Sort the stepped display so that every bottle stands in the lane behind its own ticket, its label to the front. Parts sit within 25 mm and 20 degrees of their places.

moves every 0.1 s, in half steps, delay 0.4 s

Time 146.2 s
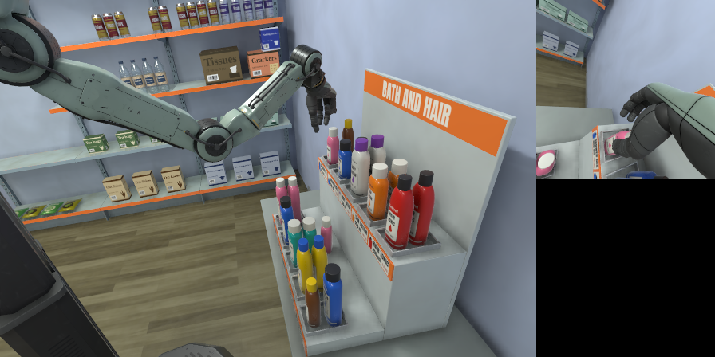C530 R538585490505600499541499591049t520522649i531590650m509590650r487549579e458562428

R517498492498484496500
R506508497500492498500
hold
hold
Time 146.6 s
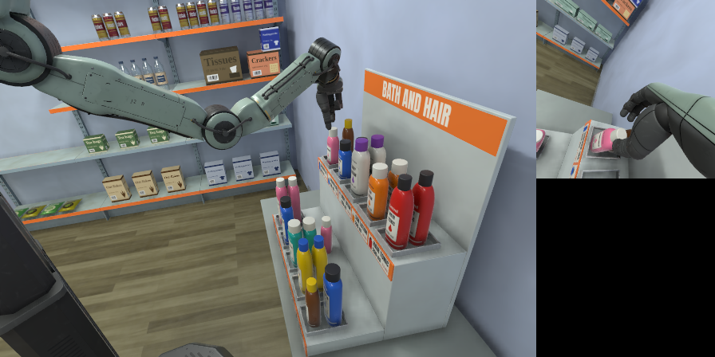C530 R546582488512599498517500598049t520522649i531590650m509590650r487549579e465554427

hold
R500514500t500504500i500495500m500496500
R500526500t500507500i500492500m500493500
R500530500t500510500i500489500m500490500
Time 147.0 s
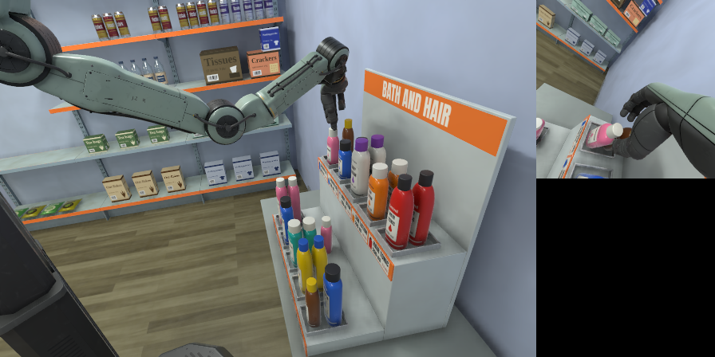C530 R547583487514599499511500599049t520522649i531590650m509590650r487549579e466553426

R502526502t500511500i500489500m500489500
R500520500t500511500i500493500m500489500
R500512500t500509500i500494500m500495500
Rt500500499i500497499
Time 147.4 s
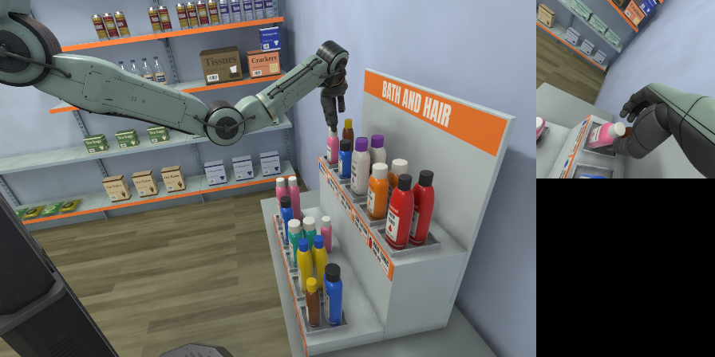C530 R547587487514599498511500599038t520527649i531584650m509585650r487549579e465555426

Rt501513496i498491497m499494497r500500499
Rt503526491i497485495m499488494r500500496
Rt504536486i497482493m499484492
Rt505536485i497481493r500500496
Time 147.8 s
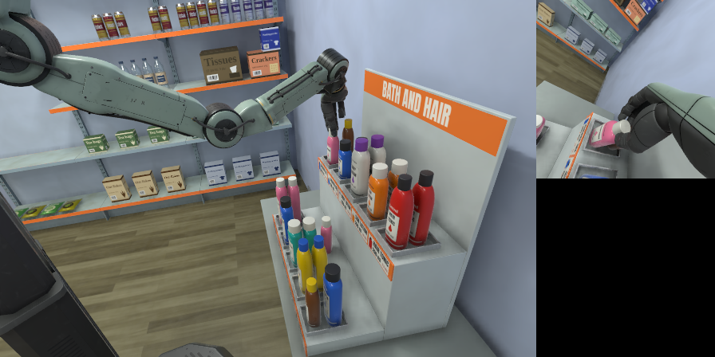C530 R547590487514599499512500599022t519534650i531576651m509576651r487549579e464555426

Rt505537485i497480493m499484493r500500497
R500500500r500500497
R500494500t505536486r500500497
R500484500t505534486r500501497
